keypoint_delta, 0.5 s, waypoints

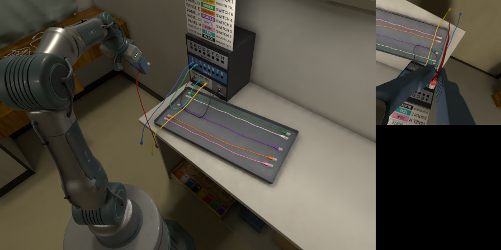R -237 597 801, 28 91 29, -79 5 60, 10. Base. Camera 1681, -7 77 64, 100 9 0

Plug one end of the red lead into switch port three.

R626593617482504509499500499 B500500500
